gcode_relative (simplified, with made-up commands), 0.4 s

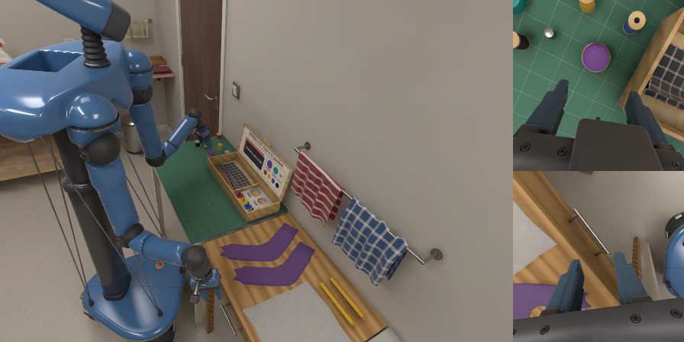R 439 -410 93, 26 0 -97, -97 1 -26, 40. L 329 542 125, 24 23 -95, 69 -72 0, 75. Base. Camera 468 -1004 1108, 9 79 -60, 99 -4 10

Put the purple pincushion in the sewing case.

T2 G91 G1 X13.9 Y15.4 Z-26.9 A-0.9 B0.9 C12.8 S75.0
